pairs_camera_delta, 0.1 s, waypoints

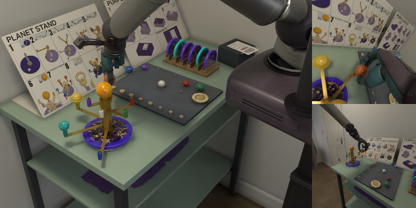R -151 -87 1215, 0 83 56, -24 -54 81, 34, tips 15 21 125, 24 70 125, 6 71 125, -10 41 63, -21 39 56. Base. Camera 764, 0 -83 -56

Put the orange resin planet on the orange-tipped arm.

position x=-2 y=+2 z=-5 rotation rx=-0.1 ry=-0.1 rz=-0.1 grip=-15 thumb thumb_x=+0 thumb_y=+5 thumb_z=-1 index index_x=+0 index_y=-2 index_z=+0 middle middle_x=+0 middle_y=-2 middle_z=+0 ring ring_x=+0 ring_y=+0 ring_z=+0 little little_x=+0 little_y=+0 little_z=+0 | base forward=+0 left=+1 turn_left=+0.0
